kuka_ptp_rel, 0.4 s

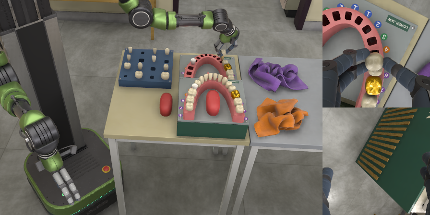R joints 0 15 88 0 -112 0, 617 -220 162, 53 0 -85, 85 0 53, 126, tips 0 -75 146, 12 74 147, -12 74 147. L joints 57 25 63 -22 -50 -168, 349 759 106, -22 10 -97, 40 92 0, 16, tips 0 16 145, 12 -18 147, -12 -17 147. Torso joints 767. Base. Camera 1276 -369 1153, -55 44 -71, 62 79 1

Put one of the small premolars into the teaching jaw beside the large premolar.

L: PTP_REL {A1 0.24, A2 1.56, A3 -5.65, A4 -0.09, A5 3.03, A6 1.12}
L: GRIP(1.6)
